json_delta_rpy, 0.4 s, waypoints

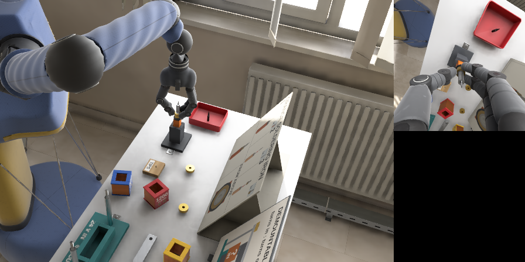R 556 -304 142, -1 0 -100, 99 -14 -1, 9, tips 0 -17 176, 15 13 177, -15 16 177. Camera 409 -1487 1182, 13 71 -69, 99 -13 5

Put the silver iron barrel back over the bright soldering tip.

{"arm": {"position": {"x": 0.3, "y": -1.2, "z": -0.4}, "rotation": {"roll": -0.1, "pitch": 0.0, "yaw": 27.1}, "grip": 0.14, "thumb": {"thumb_x": 0.0, "thumb_y": -5.5, "thumb_z": 0.1}, "index": {"index_x": 0.0, "index_y": 7.7, "index_z": 0.5}, "middle": {"middle_x": 0.0, "middle_y": 6.2, "middle_z": 0.1}}}
